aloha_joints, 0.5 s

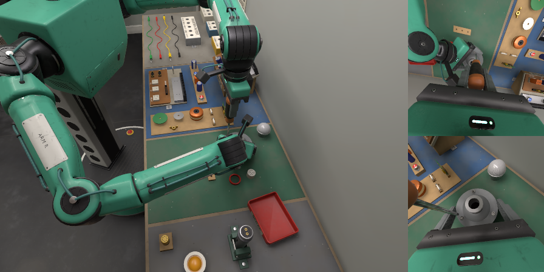R joints 67 36 -71 82 105 -63 -53, 674 -86 852, 2 70 -71, 100 -3 0, 98. L joints 103 0 -94 66 103 -92 -84, 635 -96 1018, 0 1 -100, -50 87 1, 29. Torso joints 561. Base. Camera 709 -579 1497, -19 59 -78, 95 32 0
[1.804, 0.006, -1.637, 1.160, 1.800, -1.611, -1.468, 0.26, 1.168, 0.624, -1.235, 1.434, 1.833, -1.092, -0.930, 0.89, 0.561, 0.000, 0.000, 0.000]

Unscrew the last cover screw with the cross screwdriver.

[1.764, -0.012, -1.592, 1.132, 1.745, -1.639, -2.414, 0.00, 1.168, 0.625, -1.235, 1.435, 1.834, -1.092, -0.928, 0.80, 0.560, 0.000, 0.000, 0.000]
